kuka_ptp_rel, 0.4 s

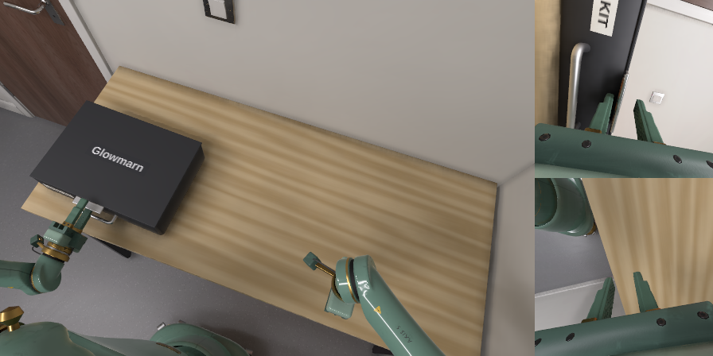R joints 124 68 -123 124 -114 93 -65, 395 -314 992, 1 0 -100, 100 0 1, 30. L joints 34 79 -98 118 -50 -91 78, 386 383 898, 100 0 1, -1 2 100, 32. Torso joints 330. Base. Camera 242 -190 1838, 39 13 -91, 36 -93 2

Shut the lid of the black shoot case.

R: PTP_REL {A1 -0.02, A2 -0.02, A3 0.00, A4 -0.05, A5 0.02, A6 -0.02, A7 -0.02}
L: PTP_REL {A1 -4.46, A2 2.31, A3 -1.26, A4 3.11, A5 -1.26, A6 -5.77, A7 2.36}
L: GRIP(42.1)
